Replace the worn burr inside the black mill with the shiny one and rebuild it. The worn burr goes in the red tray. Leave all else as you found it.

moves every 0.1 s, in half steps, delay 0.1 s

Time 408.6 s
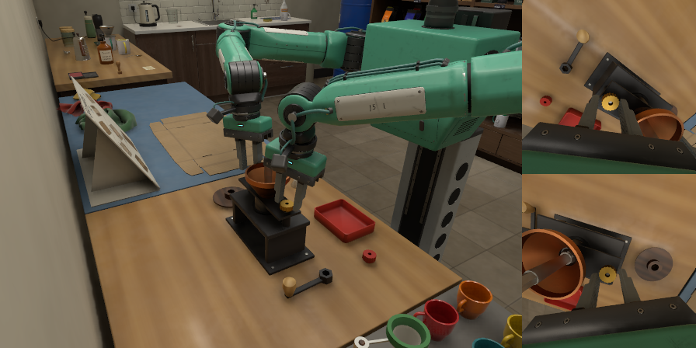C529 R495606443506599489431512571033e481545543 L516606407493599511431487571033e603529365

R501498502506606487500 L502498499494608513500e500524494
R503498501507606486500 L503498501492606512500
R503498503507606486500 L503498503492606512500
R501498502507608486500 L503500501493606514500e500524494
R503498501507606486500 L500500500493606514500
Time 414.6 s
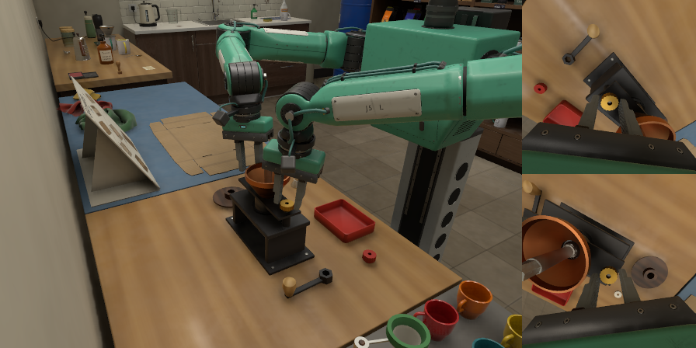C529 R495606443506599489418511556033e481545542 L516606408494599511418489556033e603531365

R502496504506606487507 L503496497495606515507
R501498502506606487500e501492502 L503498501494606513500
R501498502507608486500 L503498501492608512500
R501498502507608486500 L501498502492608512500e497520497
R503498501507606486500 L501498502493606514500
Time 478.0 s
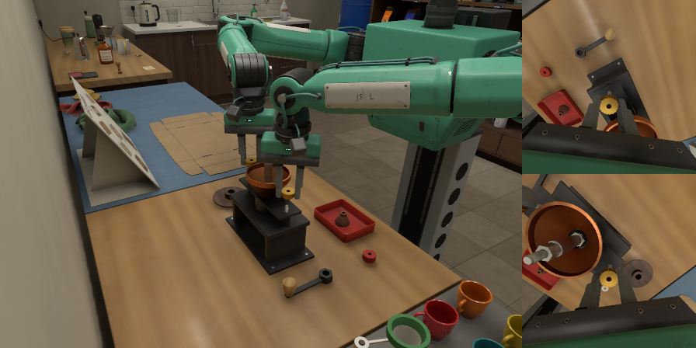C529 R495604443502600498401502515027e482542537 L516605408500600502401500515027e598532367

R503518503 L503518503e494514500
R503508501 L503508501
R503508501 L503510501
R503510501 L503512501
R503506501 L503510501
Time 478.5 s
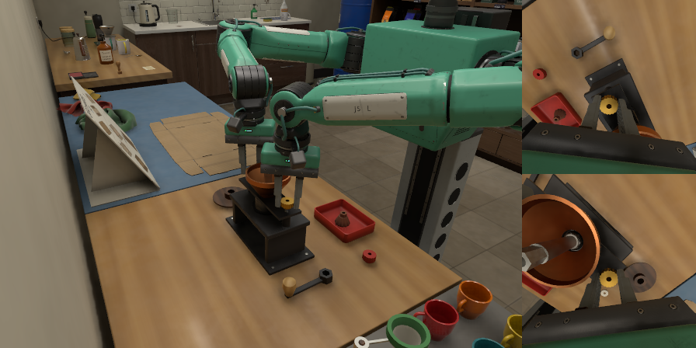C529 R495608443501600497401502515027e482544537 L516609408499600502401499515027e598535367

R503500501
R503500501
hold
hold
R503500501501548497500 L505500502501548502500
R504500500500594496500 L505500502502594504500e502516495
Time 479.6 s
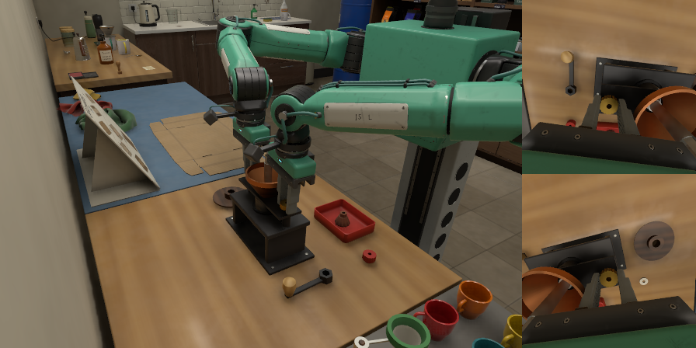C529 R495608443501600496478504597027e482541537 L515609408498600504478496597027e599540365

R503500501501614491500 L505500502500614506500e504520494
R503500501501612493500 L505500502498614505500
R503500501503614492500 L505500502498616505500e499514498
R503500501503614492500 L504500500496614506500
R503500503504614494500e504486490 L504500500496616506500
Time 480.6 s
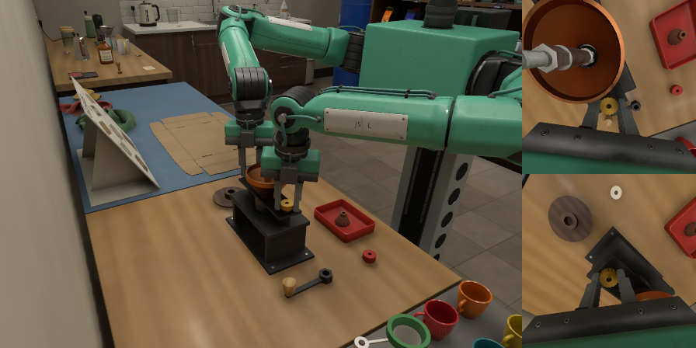C529 R495609443501600495594497466027e484533537 L515609409499600505594503466027e599546364

R507500501504612490500 L504500500497614508500e503512497
R507500501503614490500 L504500500497616510500
R507500501503614490500 L504500500497614510500e502508499
R507500501503612490500e506488493 L504500500499614507500
R507500501503604490500 L504500500498608505500
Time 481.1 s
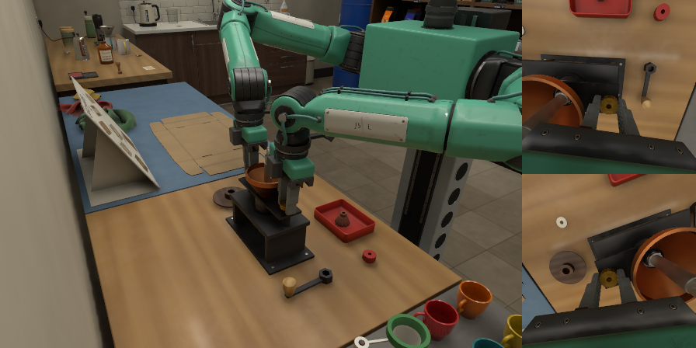C529 R495609443502600495515495401027e486528536 L515609409498600504516505401027e600547364

R509500501501566493500 L504500500500568504500
R509500501501524497500 L504500500501524502500
R508500499499504498500
hold
R506500500499498498510 L504500500500500500510
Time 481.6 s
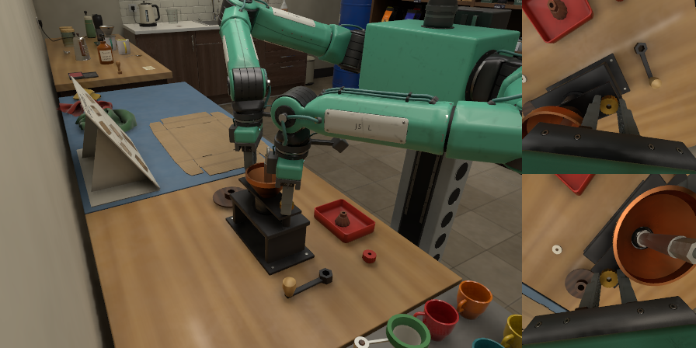C529 R495609443502600495485495401027e486526535 L515609409498600505486504401027e600548363

R506498500499498498506 L504498500500500500506
R503496501497496499500 L503496501503498501500
R499486503495486498500 L500486500505486502500
R497482503490470497500 L502482499510470503500
R498484505487438501500 L504482498513438499500
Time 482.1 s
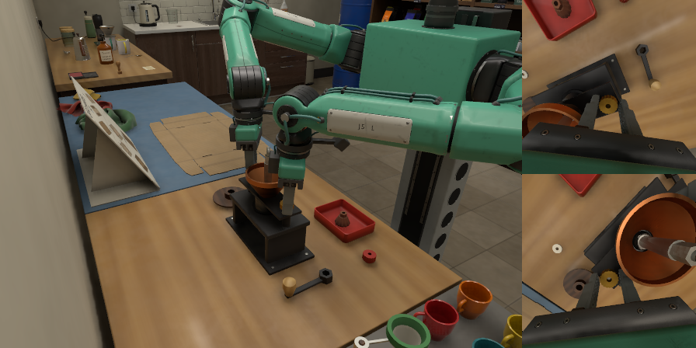C529 R495607443505600492496492400033e485527538 L516607408496600508497508400033e602548362

R499488507487408505500 L504488498511408495500e514500492
R499494507489396509500 L503494497510396492500e507492497
R500498504487394512507 L503498497511394489507
R502500504490394513500e495522504 L502498499508394488500
R501496502491394515500 L501498502508394488500
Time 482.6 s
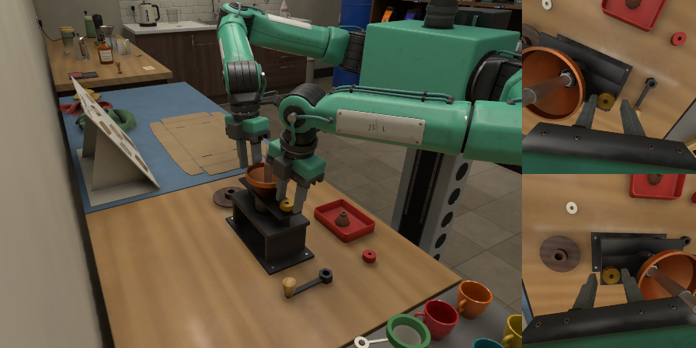C529 R495606444507599488579487440040e483533543 L516606407494599512579512440040e604547361

R503498501491394515500 L503500503508394488500e495488504
R501500502493394514500 L503500501507394486500
R501498502493394514500e497516497 L501496502507396486500
R501498502493394514500 L501498502508394488500
R503498501492394512500 L503498501508394488500e495488504
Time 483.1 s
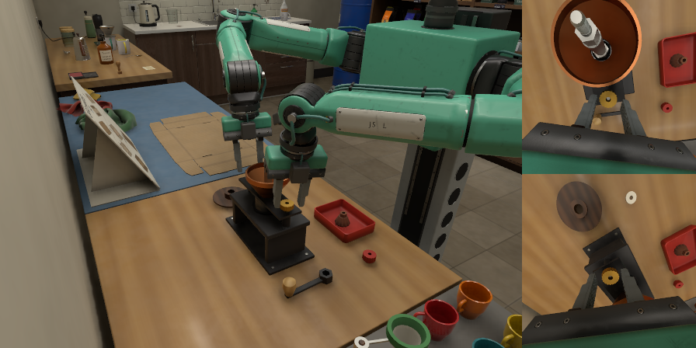C529 R494605444506599488594498535040e482538543 L516606407493599513594502535040e604544361

R503500501492394512500 L503498501507394486500
R501498502490396513500e497516499 L501496502507394486500
R501498502491394515500 L501498502508394488500
R501498502491394515500 L503498501508394488500
R503498501493394514500e498512496 L503500501507394486500e496484506
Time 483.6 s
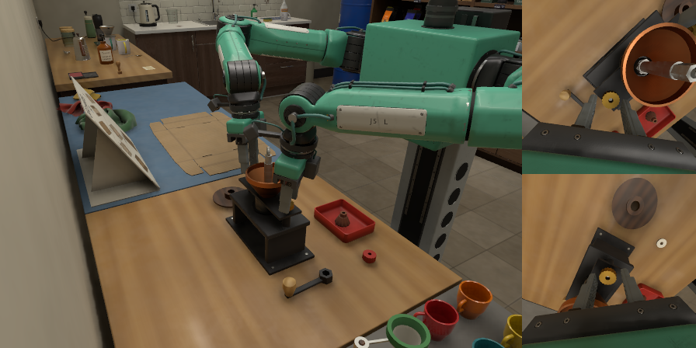C529 R495605444506599488520511597040e481542544 L516606407493599513520489597040e604541362

R501498502493394514500 L503498501507394486500
R501498502493392514500 L502498504507392486500
R502502499493394514500e500514494 L502500504508394488500e493488505
R505504496493392514500 L500502504508392488500
R505508496493392514500 L500508504508392488500
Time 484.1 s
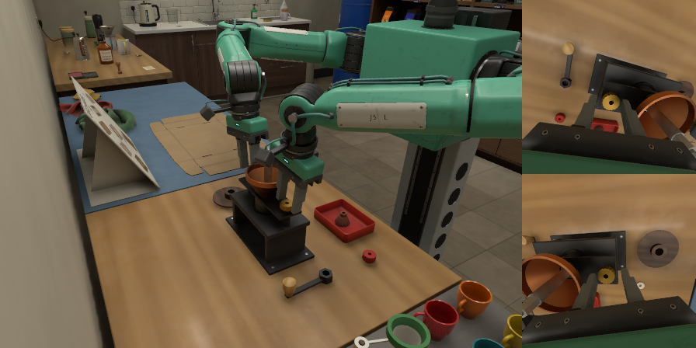C529 R495606443506599488428513568040e481545543 L516607408493599512428486568040e604536363

R502512499492398512500 L502512504507398486500e489490509
R500510500493424509500 L502510504505424491500
R502506499496454506460e501504491 L500504506502454495460
R502500499499480503500 L502502504501480497500
R502498499
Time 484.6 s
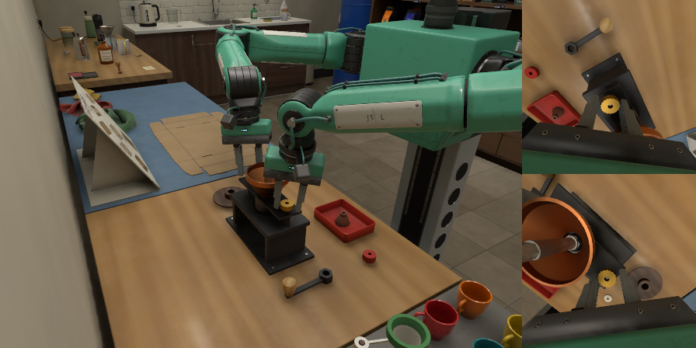C529 R495608443507599488401509514028e481547543 L515609409493599512401491514028e602534364

hold
R496498502500510500500 L504500500500508500500
R498498501506548498500 L504500500495548504500
R499500503512590493500 L503500501490590506500e490514502
R501500502513612490500 L503500501486610508500
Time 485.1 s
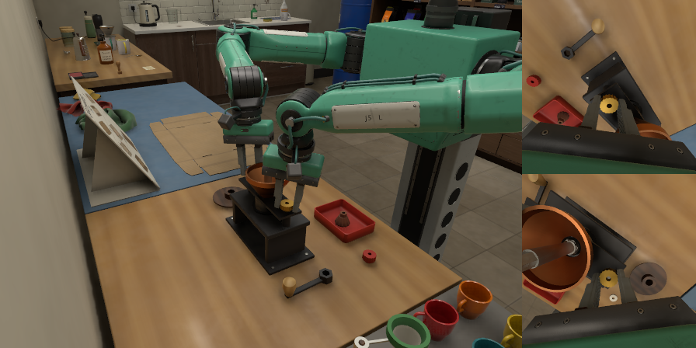C529 R495609443505599490412509546028e481546541 L515609409495599510412491546027e601535365

R501500502511616491500 L503500501489614509500e492516501
R500500500510616494500 L503500501490616506500
R500500500510614494500e504484483 L503500501490614506500e491512504
R501500502508614493500 L503500501493612505500
R501500502504614494500 L501500502496614506500e496514500
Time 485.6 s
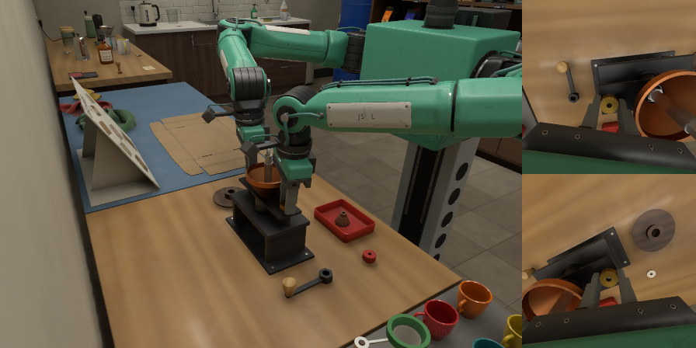C529 R495609443503600495498505600027e482542538 L516609409497600505499495600027e600538365

R501500502504616494500 L501500502496616506500
R501500502504616494500 L501500502496614506500
R501500502506616493500e503488492 L501500502496614506500e497516499
R501500502506614493500 L502500504496612506500
R501498502506614493500 L502500504497614508500e499514498
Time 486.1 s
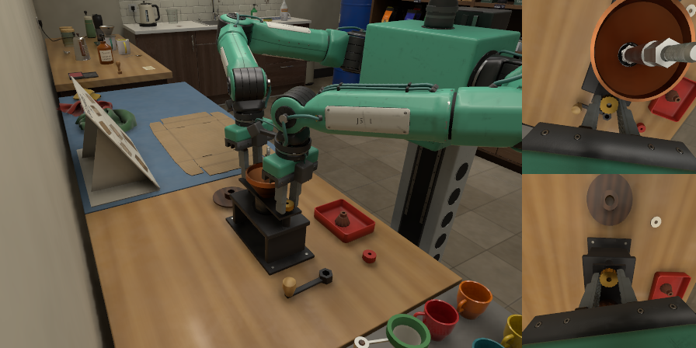C529 R495609443502600495588501548027e483539538 L516609408498600506587499548027e599542364

R501498502505612491500 L502500504497614508500
R501498502505612491500 L502500504495614509500e499512498
R501498502505614491500 L503498503495614509500
R503498501503614492500 L503498503497614508500e503512497
R503498501503614492500 L503498503497614508500
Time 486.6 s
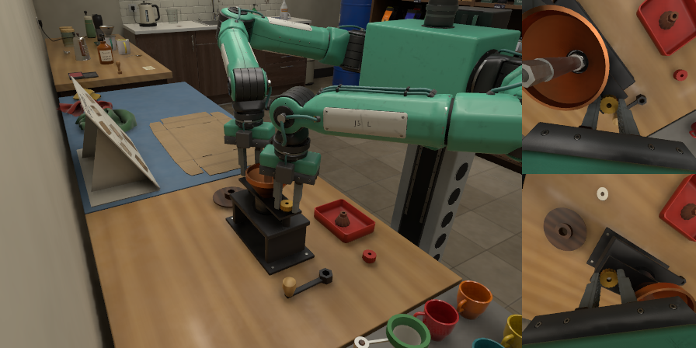C529 R495609443502600495585496447027e484534537 L515609408499600505585503447027e599544364

R503498501503614490500e505486491 L503498503497614510500e502510499
R503498501503614490500 L503498503499614509500
R503498501503614492500 L503498503499614507500
R503498501503606492500 L505498502499606507500e503512497
R503498501500566496500 L505498502500566504500
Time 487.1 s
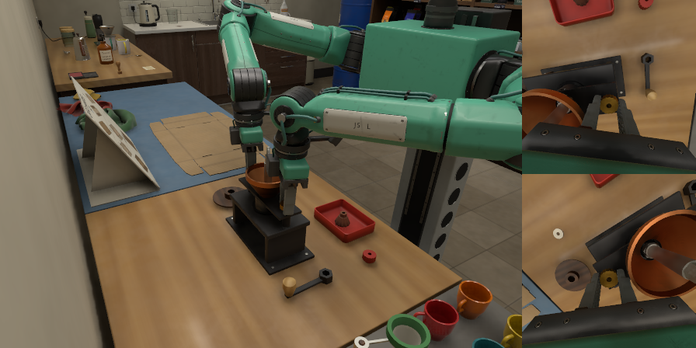C529 R495609443503600496495496400027e485529536 L515609409497600504495504400027e599547364

R503498501499524498500 L505498502501522502500
hold
hold
R503498501500498500510 L505498502502500499510
R503498501500498500506 L505498502502500499506
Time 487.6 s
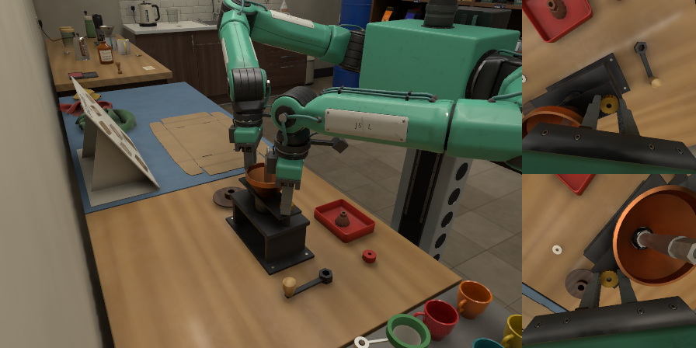C529 R495609443503600495485496401037e485529536 L515609409497600505485504401033e600547363

L503498501
hold
R501498502497498499500 L500498500500498500500
R501490502493488499500 L501490502505486502500
R500482504488470498500 L503482501510468503500
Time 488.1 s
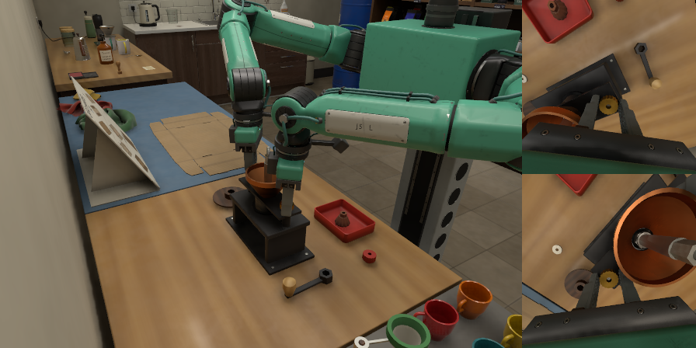C529 R495608443504600493489494401033e485529537 L515609409497600507489506401033e600547363

R500482506487438501500 L506482498511436500500e516498491
R499488507487408505500 L505488496511410495500e509490496
R498496505489396509500 L503494497511398491500e507494497
R500498504490394513507 L501498497511394489507
R501498502490394513500 L502498499508392488500e500496500
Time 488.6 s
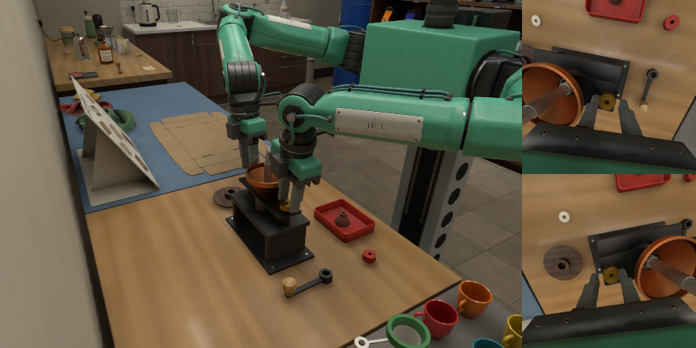C529 R494606444507599488565486425037e483535543 L516606408494599512564513425034e604546361

R503498503493394514500 L503498501508392488500e497488503
R501498502491392515500e498514496 L502498504508394488500
R501498502493392514500 L503498501507394486500
R501498502493394514500 L503496501507394486500
R503500501492394512500 L503500501507394486500e495488504
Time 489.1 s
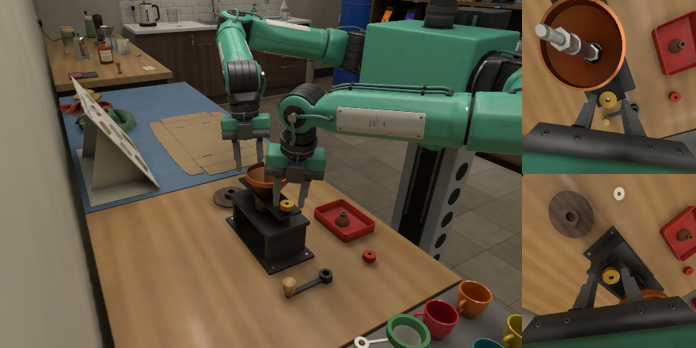C529 R494606444507599489599495517040e482539543 L516606408493599512599505516040e604543362

R501498502492396512500 L501500502508394488500
R501498502491394515500 L501498502508392488500e497488503
R501498502491394515500 L503498501507394486500
R503498501493392514500e499510498 L501496502507394486500e492484507
R501500502492392512500 L501498502507394486500
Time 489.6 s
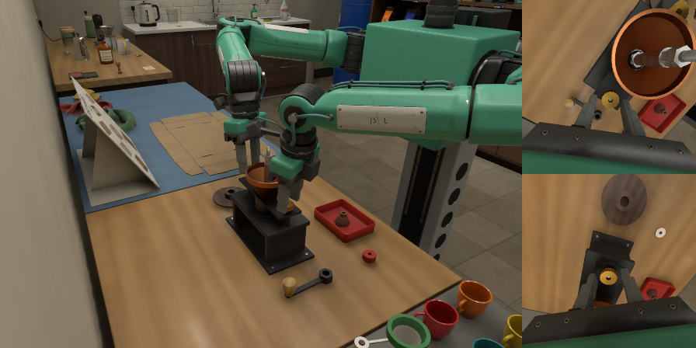C529 R494606444506599488539508592040e481542544 L516606408493599512539491592040e604538363

R501498502492394512500 L503498501508394488500
R501498502491394515500 L503498501508392488500e499488503
R503498501491394515500 L503498501508394488500e494480507
R504500498493394514500 L500500504508394488500
R505504496493394514500 L500504506507394486500e490488508
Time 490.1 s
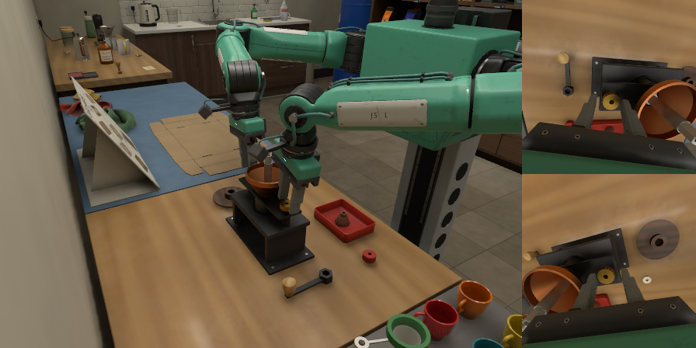C529 R495606444507599488443514581040e481546544 L516606408493599512443486581040e604534364

R503508497493392514500e500512494 L500510504507392486500
R502512499493398514500e500512494 L499512503508398488500
R502510499495424509500e500514494 L502508504505424491500
R504506498496456506460e501510491 L502504506502456495460
R502500499497480503500 L502502504501480497500
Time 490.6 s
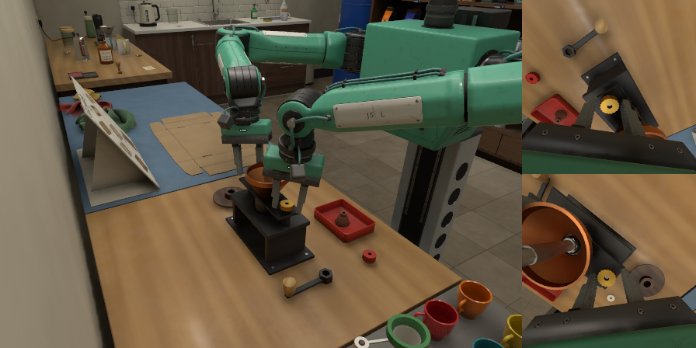C529 R495609443507599488402509517036e481549543 L516609409493599512402491517036e602531365

L503500501502494499500
hold
R496498502502508499500 L504498500498508501500
R496498502507548497500 L503498501493548505500e491502504
R499498503510592494500 L503498501490590506500
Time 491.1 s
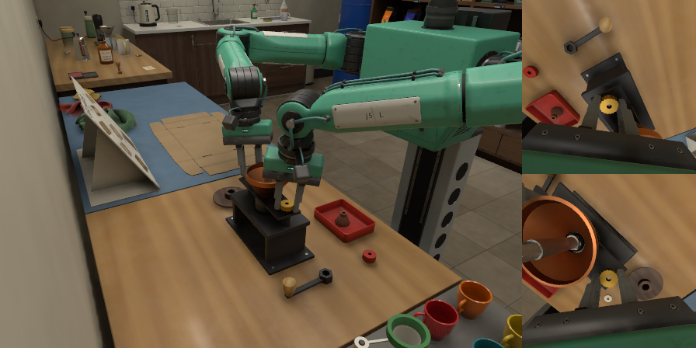C529 R495609443506599489404509528028e481548542 L515609409494599511404491528027e601531366

R499498503511612491500 L501498502489610509500
R499498503511616491500 L501498502489616509500e490514502
R499498503512614493500 L501498502489614509500
R499498503510614494500 L501498502490612506500
R499498503509616494500e504486488 L501498502493614505500e497520497
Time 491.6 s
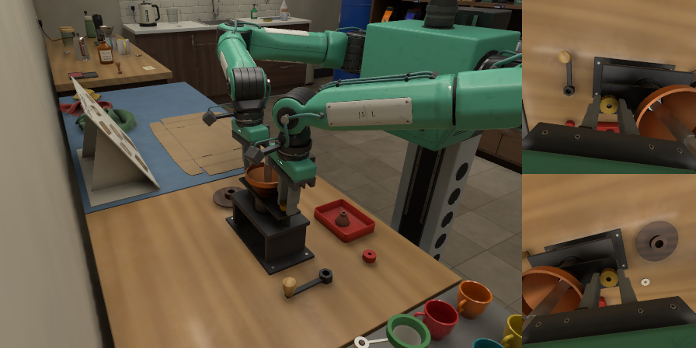C529 R495609443503600495477506597027e482545539 L515610409497600505478494597027e599535366

R499498503504616494500 L501498502496614506500
R499498503504618494500 L501498502496614506500e497514499
R499498503504618494500 L501498502496614506500
R499498503504616494500e502486495 L501498502496614506500e497516499
R499498503506616493500 L501498502496614506500
